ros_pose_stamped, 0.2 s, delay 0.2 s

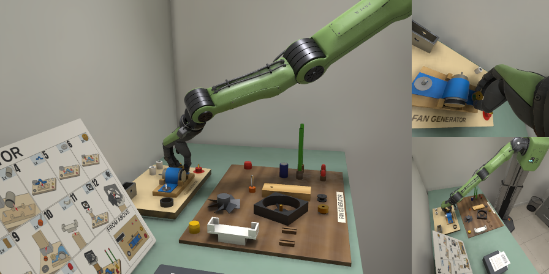R 383 -688 58, -24 -1 -97, 6 -100 0, 18, tips 15 29 124, 24 64 125, 6 62 125, -10 40 66. Base. Camera 1095 57 428, -71 -65 -27, -67 75 -3
pose: {position: {x: 0.3827, y: -0.6884, z: 0.0584}, orientation: {x: 0.992, y: 0.030, z: -0.123, w: 0.003}}
gripper: {position: 0.0183}
thumb: {thumb_x: 0.0154, thumb_y: 0.0295, thumb_z: 0.1240}
index: {index_x: 0.0240, index_y: 0.0635, index_z: 0.1252}
middle: {middle_x: 0.0062, middle_y: 0.0620, middle_z: 0.1254}
ring: {ring_x: -0.0101, ring_y: 0.0400, ring_z: 0.0656}
base: {forward: 0.0000, left: 0.0000, turn_left: 0.000}

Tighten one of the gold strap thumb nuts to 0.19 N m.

pose: {position: {x: 0.3827, y: -0.6878, z: 0.0585}, orientation: {x: 0.993, y: 0.013, z: -0.113, w: 0.003}}
gripper: {position: 0.0005}
thumb: {thumb_x: 0.0221, thumb_y: 0.0796, thumb_z: 0.0946}
index: {index_x: 0.0196, index_y: 0.0369, index_z: 0.1127}
middle: {middle_x: 0.0044, middle_y: 0.0367, middle_z: 0.1114}
ring: {ring_x: -0.0101, ring_y: 0.0400, ring_z: 0.0604}
